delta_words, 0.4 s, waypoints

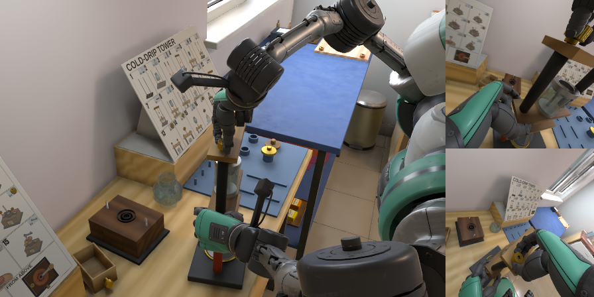R 22 406 634, 0 100 1, -17 -1 98, 17, tips 14 31 124, 23 63 125, 5 62 125, -11 43 56, -22 42 51. L 19 582 631, 13 53 84, 99 0 -16, 35, tips 16 -11 124, 16 -77 125, 6 -45 62, -10 -43 56, -22 -42 51. Base. Camera 1565, 2 55 83, 100 -4 0

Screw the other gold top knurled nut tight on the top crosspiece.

R up 1 ccw 22 open 5t500497500i500503500m500503500r500500500l500500500 L right 0 tipaway 0 close 15t502467493i503533490m500500500r500501500l500500500 B500500500
